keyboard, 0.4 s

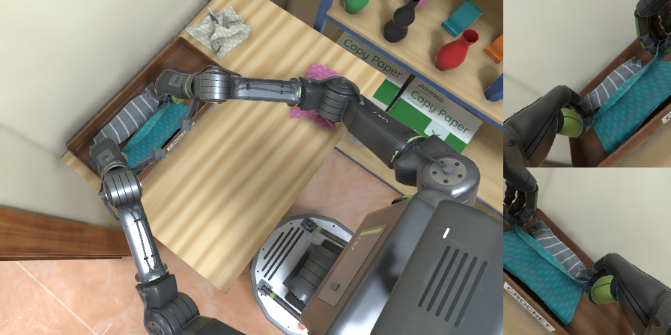R -214 863 417, -21 97 10, -88 -23 42, 0, tips 16 42 123, 21 55 125, 4 51 125, -12 48 121, -27 50 110. L -341 868 256, -15 98 17, 62 22 -76, 0, tips 16 -43 122, 21 -57 125, 4 -57 124, -13 -54 122, -28 -55 109. Base. Camera 933, 1 97 25, 100 -1 0

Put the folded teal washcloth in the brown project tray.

R> d10 f9 s8 k1 l1 L> d11 f7 s8 k1 l1
